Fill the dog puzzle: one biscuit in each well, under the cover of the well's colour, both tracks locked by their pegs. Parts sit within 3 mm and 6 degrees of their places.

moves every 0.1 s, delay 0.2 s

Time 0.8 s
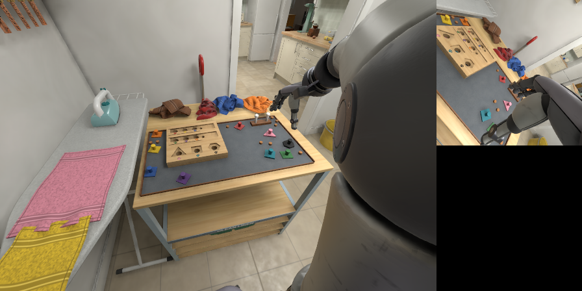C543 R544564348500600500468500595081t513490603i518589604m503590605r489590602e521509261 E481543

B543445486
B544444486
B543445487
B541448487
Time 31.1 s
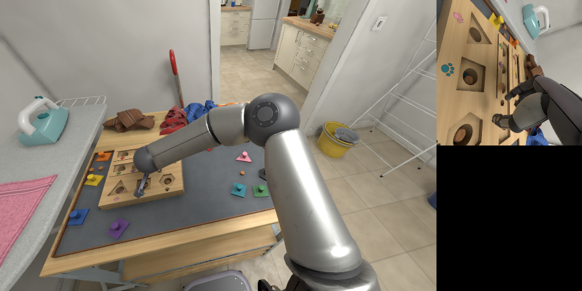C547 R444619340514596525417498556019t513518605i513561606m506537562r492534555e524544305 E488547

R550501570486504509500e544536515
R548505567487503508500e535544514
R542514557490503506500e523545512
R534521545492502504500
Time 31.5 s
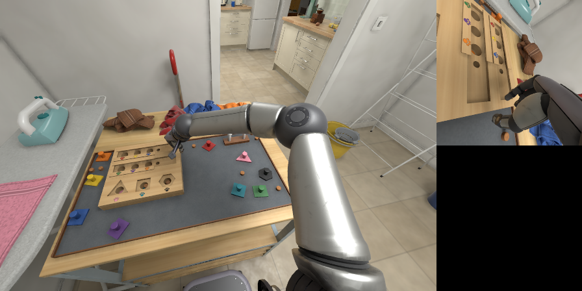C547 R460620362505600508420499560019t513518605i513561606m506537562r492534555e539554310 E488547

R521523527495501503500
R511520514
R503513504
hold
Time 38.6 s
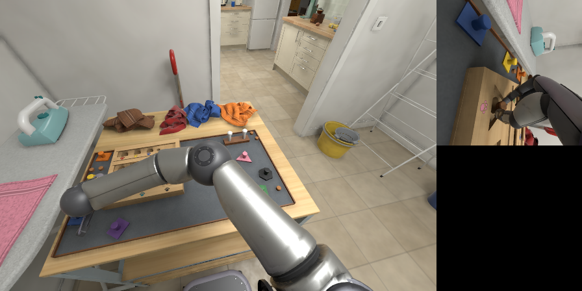C547 R411624317523588541415497553006t513526604i513551606m506537558r492535551e493566298 E488547

R500499499t501503499i500497499
Rt500501500i500499500
Rt500499500i500502500
Rt500497500i500503500
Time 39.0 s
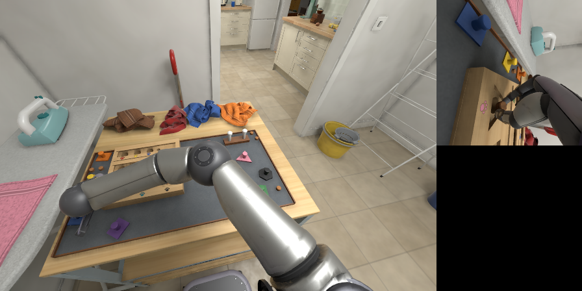C547 R411624317523588541415497553006t513526604i513552606m506537558r492535551e493565299 E488547

Rt500496500i500504500
Rt500492500i500508500m500500501r500500501
Rt500494500m500499503r500499502
Rr500499503
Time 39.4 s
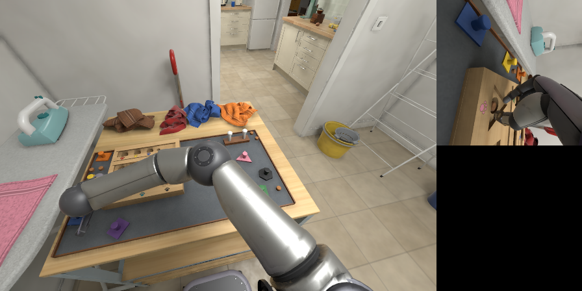C547 R411624317523588541415497553013t513521605i513557606m506537558r492535551e493565298 E488547

Rm500500503r500499503
hold
R500499499m499501502
R500497499
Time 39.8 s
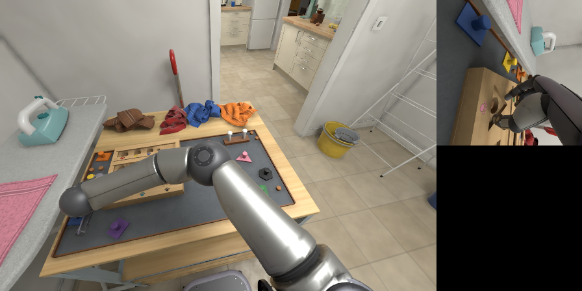C547 R411624317523588541415497553019t513517604i513561606m506537562r492534555e493565298 E488547

R501493500
R504487500
R517486503499498500500
R537489507497496501500e541488523
R558494511495493501500e562487531
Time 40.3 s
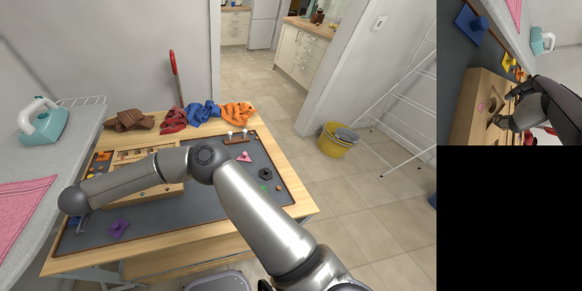C547 R411621317523588541415497553019t513517604i513561606m505537562r492534555e495563299 E488547

R572497514493490501500e580491533
R578498515491488501500e590494527
R580499515490486501500e596497518
R581499515489486501500e599499507
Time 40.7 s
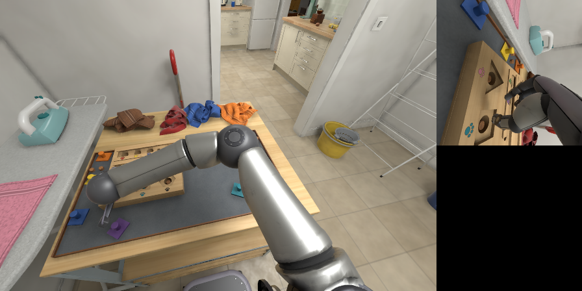C547 R429620320518590538411499546019t513517604i513561606m505537562r492534555e518560309 E488547

R581499515488485501500e599502496
R581499515487484501500e597504485
R580498516487483501500e592508476
R580498516487483502500e584513469
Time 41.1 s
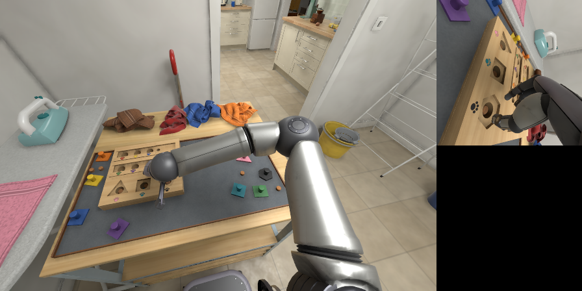C547 R455619325512595529405502530019t513517604i513561606m505537562r492534555e550560310 E488547

R580499516488483502500e574518465
R579499516488484502500e562520464
R579499516489485502500e551520464
R578501516489486501500e540517467
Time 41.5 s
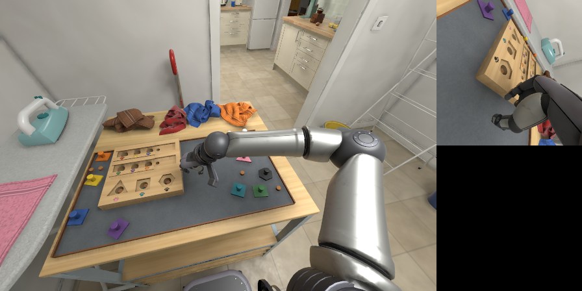C547 R485619331504599516400503509019t513517604i513561606m505537562r492534555e575565299 E488547

R576504515490486501500e531515471
R569509514492488501500e523514477
R557517511494491501500
R540521508496494500500
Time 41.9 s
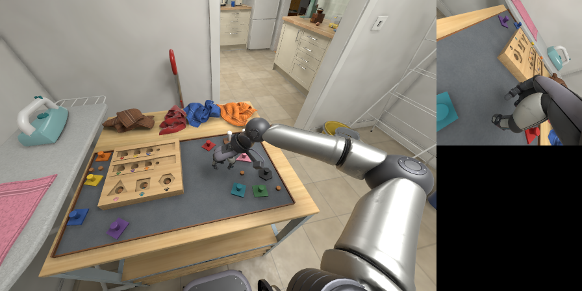C547 R508619335501600506400502495019t513517604i513561606m505537562r492534555e587570289 E488547

R522522504497496500500
R509517502
hold
R500504500500500499500
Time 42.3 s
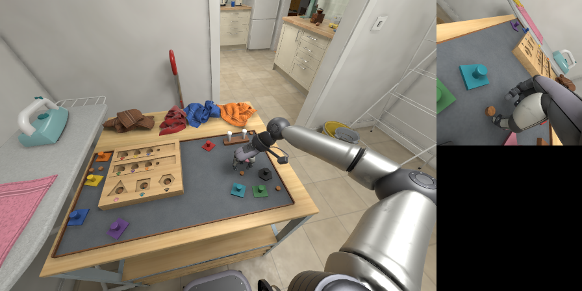C547 R521627338500600500401500488019t513517604i513561606m505537562r492534555e589574287 E488547

R499500499
hold
hold
hold
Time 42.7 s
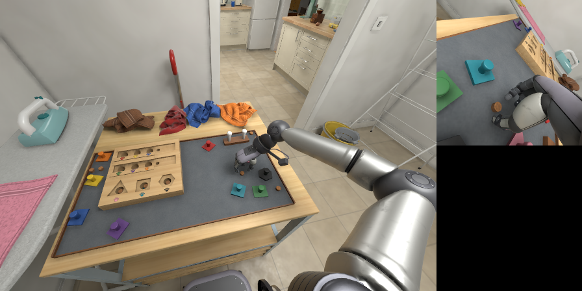C547 R521629338500600500401500487019t513517604i513561606m505537562r492534555e589574287 E488547

hold
hold
R498499500
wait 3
R499499499
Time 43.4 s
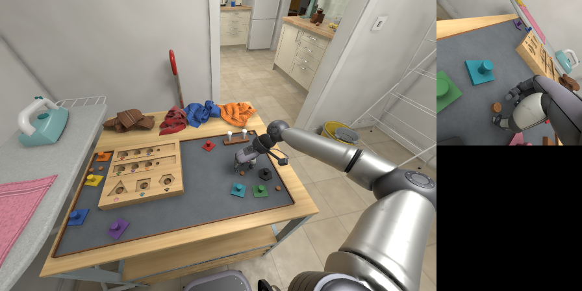C547 R521628338500600500401500487019t513517604i513561606m505537562r492534555e589574287 E488547

hold
R499500499t500504500i500495500
R499504499500500502500t500505500i500494500
R498509499500500504500t500505500i500493500
R498512499t500504500i500493499
R498511499t500504500i500493500
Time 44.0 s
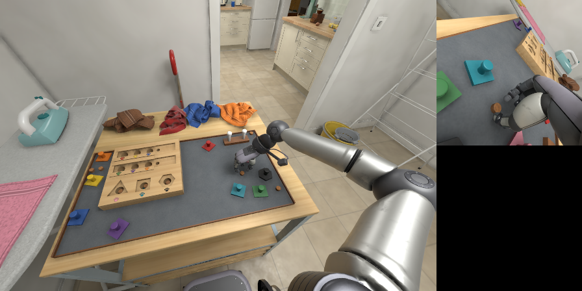C547 R521630338499600500401499487013t513521604i513556606m505537562r492534555e589574287 E488547

R499507499500500501500t500504500i500494500
Rt499504500i500495500
Rt500503499i501496498
Rt500504499i501495498m500500498r500501498
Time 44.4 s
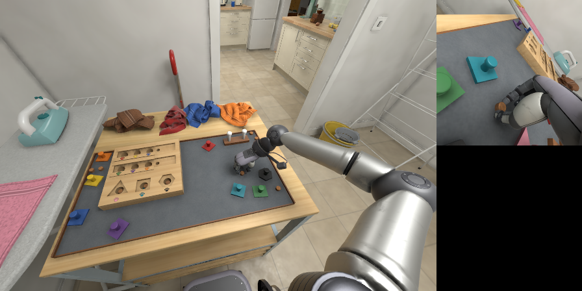C547 R520632338496600500401496487007t513524605i513551606m505537562r492534555e589575287 E488547

Rm500500497r500500498
Ri500496499r500500497
Rm500500497r500500498
hold
R499495500
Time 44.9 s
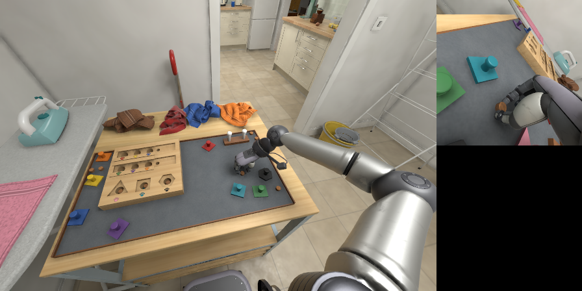C547 R520633338496600500401496487007t513524605i513550605m505537559r492534552e589575287 E488547

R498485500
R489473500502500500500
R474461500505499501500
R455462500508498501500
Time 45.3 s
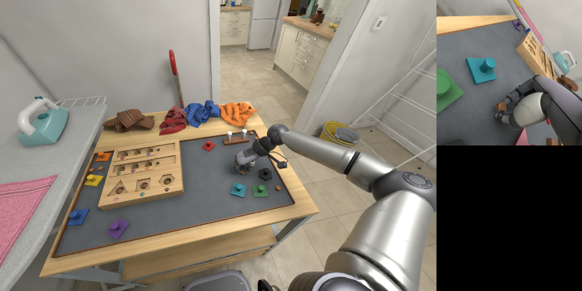C547 R520629338496600500401496487007t513524605i513550606m505537558r492534552e589574287 E488547

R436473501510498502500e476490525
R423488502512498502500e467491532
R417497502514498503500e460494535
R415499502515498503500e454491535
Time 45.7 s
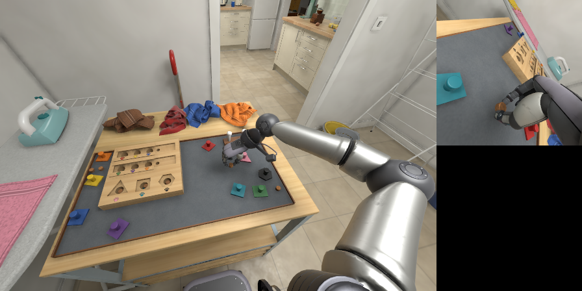C547 R498619339495599512401497485007t513524605i513550605m505537558r492534552e583570293 E488547

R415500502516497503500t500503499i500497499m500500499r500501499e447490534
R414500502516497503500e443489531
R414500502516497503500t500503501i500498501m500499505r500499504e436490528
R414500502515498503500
